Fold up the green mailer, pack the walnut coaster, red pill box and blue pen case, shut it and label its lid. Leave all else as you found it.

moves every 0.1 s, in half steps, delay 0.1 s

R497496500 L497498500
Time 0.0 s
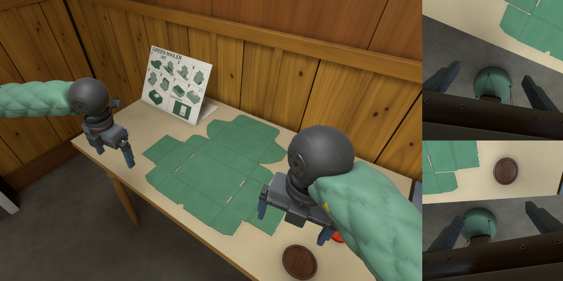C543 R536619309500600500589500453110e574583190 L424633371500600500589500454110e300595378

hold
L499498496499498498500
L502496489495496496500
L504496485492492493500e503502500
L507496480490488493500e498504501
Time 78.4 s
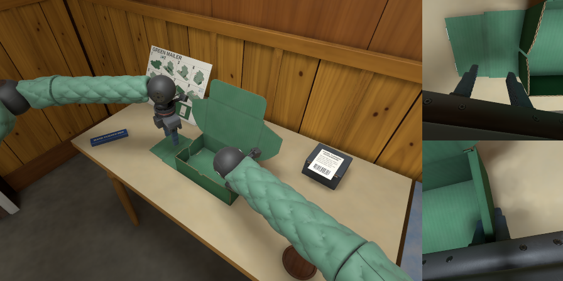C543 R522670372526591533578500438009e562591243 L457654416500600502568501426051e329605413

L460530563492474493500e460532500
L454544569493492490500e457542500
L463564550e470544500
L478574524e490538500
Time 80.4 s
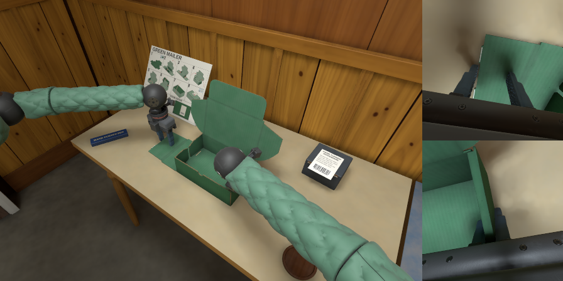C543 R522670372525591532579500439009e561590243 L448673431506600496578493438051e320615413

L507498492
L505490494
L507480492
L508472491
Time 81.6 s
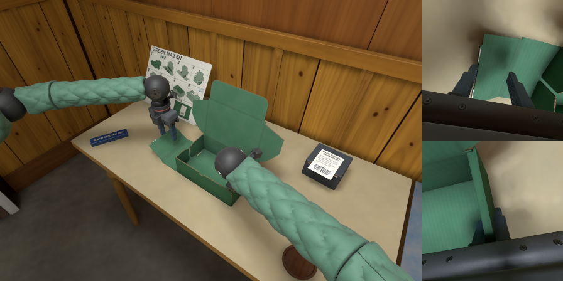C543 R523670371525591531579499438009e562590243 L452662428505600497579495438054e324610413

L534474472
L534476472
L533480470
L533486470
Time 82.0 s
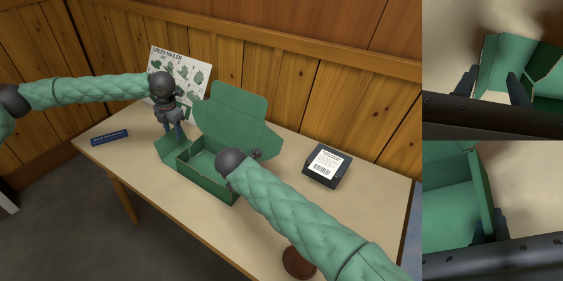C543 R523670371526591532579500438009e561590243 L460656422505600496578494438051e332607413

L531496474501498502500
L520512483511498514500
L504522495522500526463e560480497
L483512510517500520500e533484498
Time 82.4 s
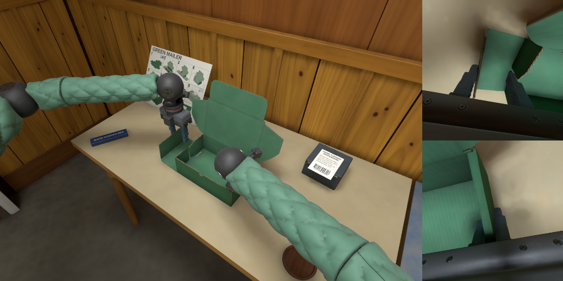C543 R522670371526591532579500438009e561590243 L465657418501600499579499439051e338606413

L467500522506500508460e493500500
L472496519500500500463e488508501
L488496507
hold
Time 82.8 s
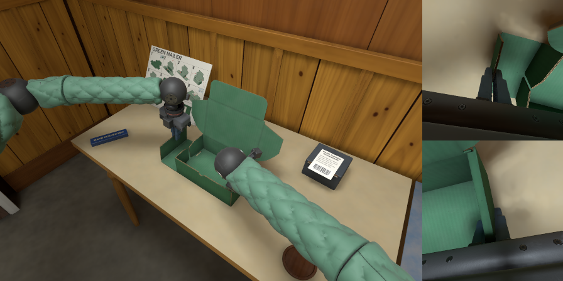C543 R522670372526591532579500439009e561590243 L460658421492599507579510439003e338603413

L502494496501500502500
L507472492502500503500
L513448488505500506500
L521438482506500505500
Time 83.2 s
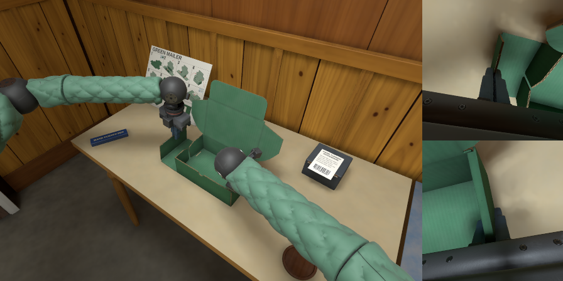C543 R522670372525591532579500438009e561590243 L461655421490599508578513439002e341600413

L528442477506500505500e550472493
L534446472505500506500e556472491
L539454468504500505500e560476490
L544462465505500504500e566478488
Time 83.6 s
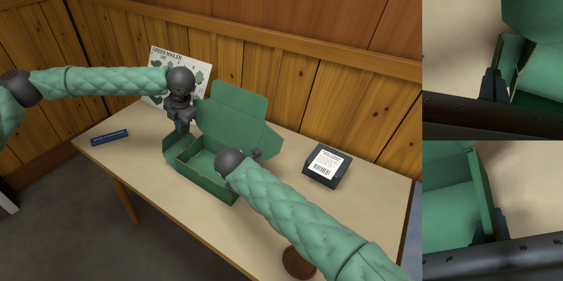C543 R522670372526591532579500438009e561590243 L467644416484598512577520440002e351593411

L542470463506500505528
L528482477
L508492491
hold
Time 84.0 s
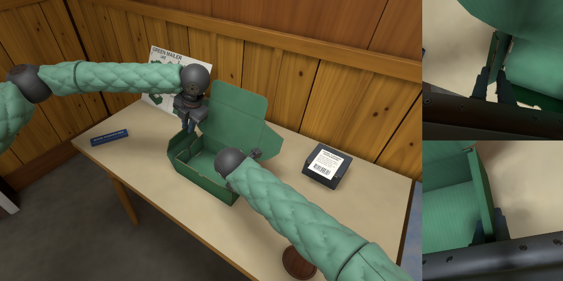C543 R522670372525591533579500438009e561590243 L474639411480597515576525441027e358590409

L492494503499500496530
L465486524489500486500
L433480548480500473500
L415488561472500463500e372554519
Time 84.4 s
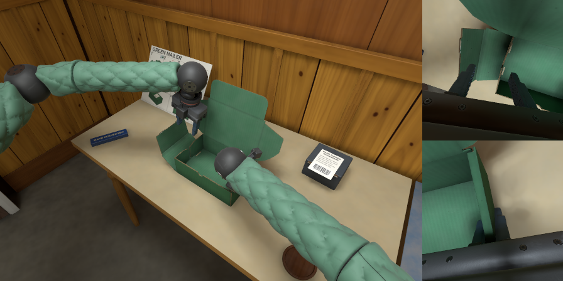C543 R522670372525591533579500439009e561590243 L470637414488599510578516440060e346593411

L415498561466500458500e364564512
L422510553465500456500e374576505
L427520550465500454500e378582497
L436532541465500454500e390586490
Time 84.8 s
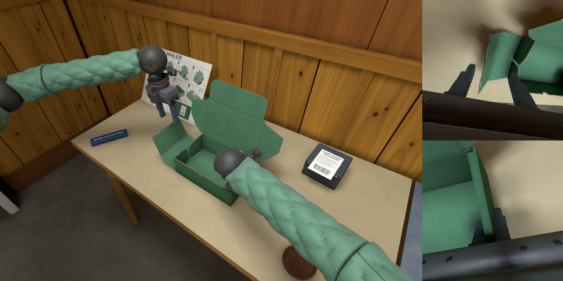C543 R522670372526591533579500439009e562590243 L455637425514598489578482440060e323603412

L444538532465500456500e406582485
L458548521466500458500e428580484
L476550511471500462500e449574486
L490532503483500478500
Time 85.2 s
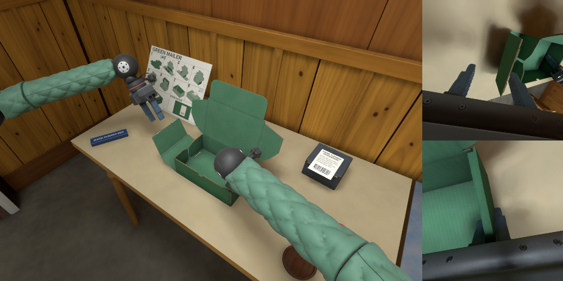C543 R522670372525591533579500439009e562590242 L442648433548580464563440451060e297623408

L496510498494500492500
L502496496499500498500
hold
L502500496500500500503
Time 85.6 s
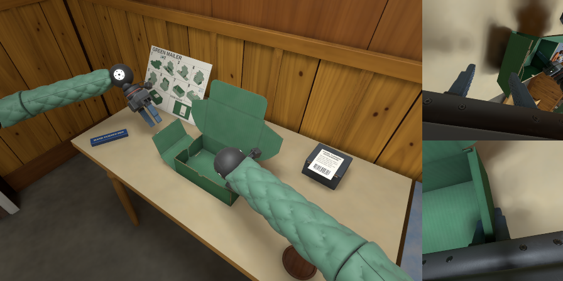C543 R522670372525591533579500439009e562590243 L441651433554574459558433454060e295625407

L513516480496500495500
L526534465493498490500
L542534459492498489500
L554520455493500490500e533526508
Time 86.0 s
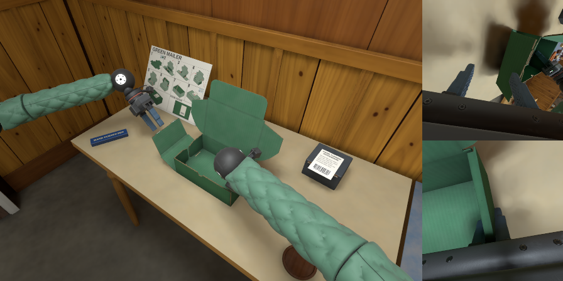C543 R522670372525591532579500439009e562590243 L445656429557570457556429457063e296630407

L562514449494500492500e550518513
L566514445496500495500e551520512
L568516444498500497500e557520512
L565512446499500498509e558518511
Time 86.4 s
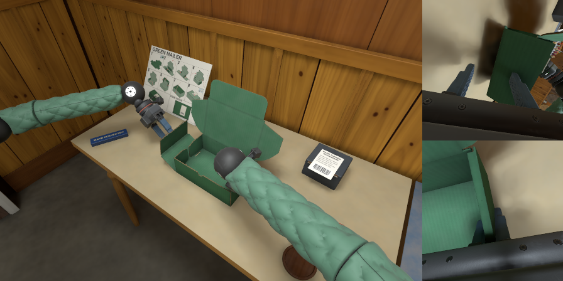C543 R522670372525591533579500439009e562590243 L459660418561565454552424460063e305633409

L553488458502500503500e557498512
L542464466506500508500e555474514
L539458466510500510500
L541464464510500510500
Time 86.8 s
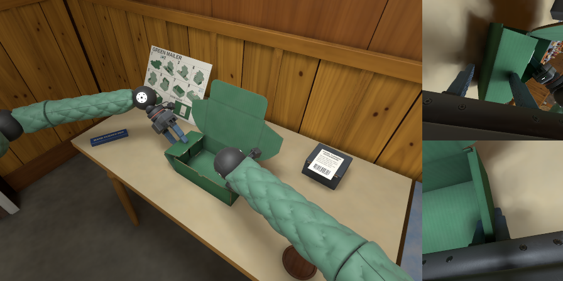C543 R522670372525591533579500439009e561591243 L469657410559568456554427459063e314628412

L547476462508500511500
L545486464512500513483
L530500473528498517500
L507512490542496519500
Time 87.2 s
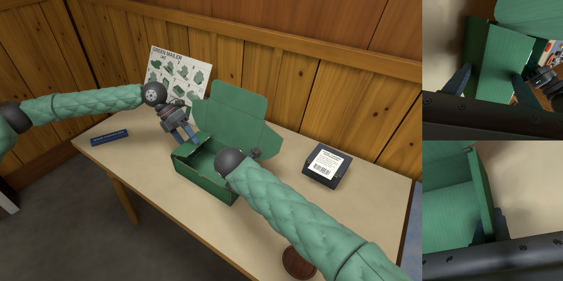C543 R522670372525591533579500439009e561590243 L479653403552577463561436452071e325621413

L498514494550496520500e538440501
L499518496551494522491e543442500
L502520499546492518500e544454499
L504522499541490514500
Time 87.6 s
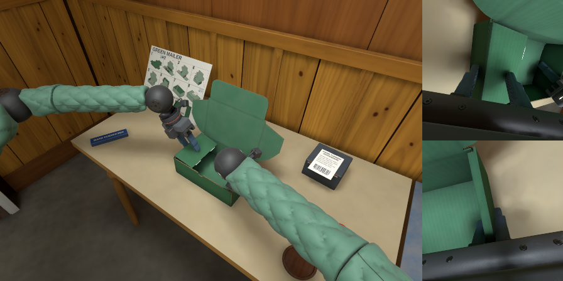C543 R522670371526591532579500439009e562591242 L478656403540591492570464438047e330610413

L504528502540490513500
L505530504537490512496
L505532506527492510500
L504536505515496504500
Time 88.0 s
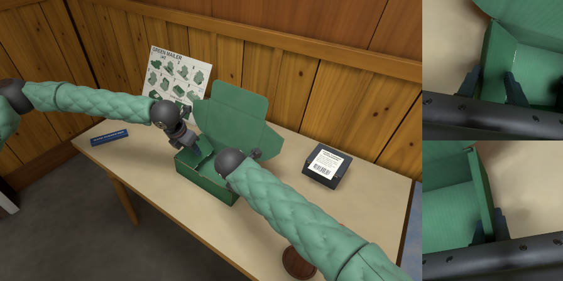C543 R523670371526591532579499438009e561590243 L479661404528592526578494437044e340602413

L501540504510496500500
L501538504508496501490
L496522505506498501485
L495512504500500500490e501508502
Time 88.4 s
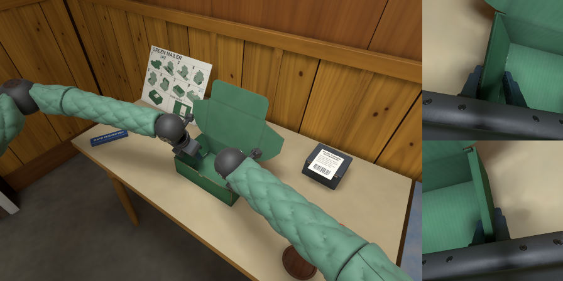C543 R523670371526591532579499438009e561590243 L479667406526591534579500439036e342604413

L494508505500500500490
L494504505500500500490
L494502505500500500490
L494500505500498500490
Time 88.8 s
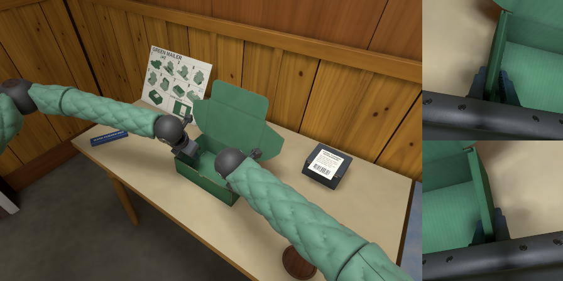C543 R523670371526591532579499438009e561590243 L478668407526590534579501439022e341603413

L494500505500498500490
L495500504500500500492
L496498501500500500493
L497498500500498500494
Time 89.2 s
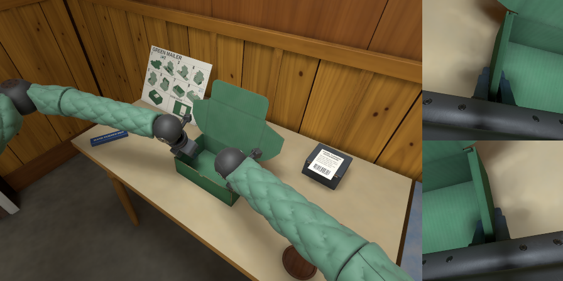C543 R523670371526591532579500438009e561590243 L477669408526590534579500439011e339604413

L499498498500498500495
L500498500500500500495
L500498500500500500495
hold
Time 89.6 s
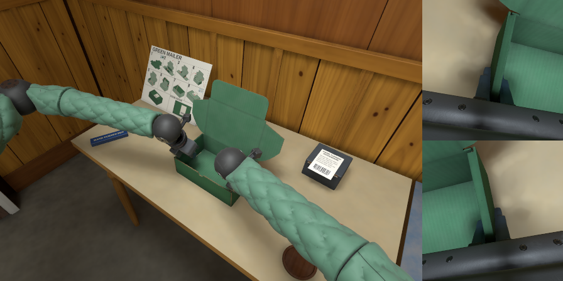C543 R523670371526591532579500438009e561590243 L476669408526591534579500439009e339604413

hold
hold
hold
L499498498500498500510
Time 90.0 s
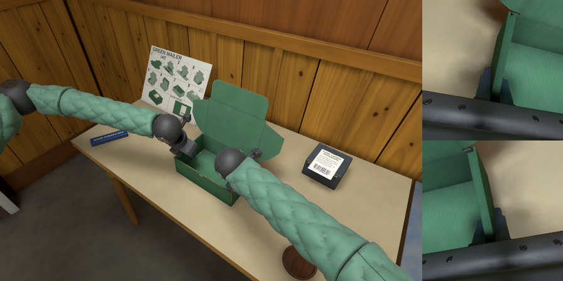C543 R523670372526591532579500438009e561590243 L476669408526590534579500439009e339604413

L497500500501498502509
L492500503504500505500
L489502508508500507500
L490508507508500507500
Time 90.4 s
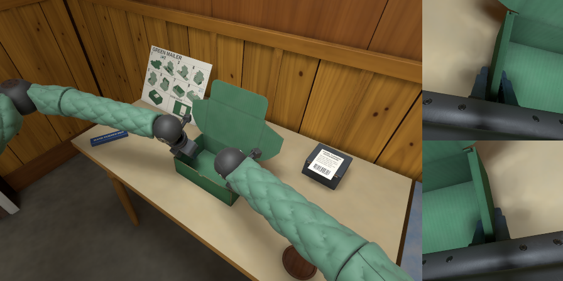C543 R522670372525591533579500439009e561590243 L476669408524590535579503439018e340603413

L494518505508498504500
L496526505507498502500
L498534504508500501500
L499538506510500500500e520514500
